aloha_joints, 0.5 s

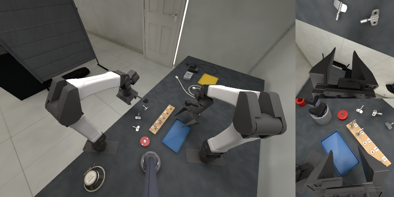R joints 5 0 126 75 51 55, 213 -151 114, -33 61 -72, 86 52 5, 75. L joints 29 -1 112 56 106 89, 343 151 93, 33 14 -93, -84 49 -22, 52. Camera -83 7 641, 64 6 -76, 9 -100 0
[0.501, -0.022, 1.962, 0.973, 1.855, 1.547, 0.69, 0.083, -0.004, 2.196, 1.314, 0.883, 0.959, 1.00]

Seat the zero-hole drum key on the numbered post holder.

[0.804, 0.338, 1.604, 1.239, 2.149, 1.720, 0.69, 0.075, -0.018, 2.202, 1.324, 0.883, 0.955, 1.00]
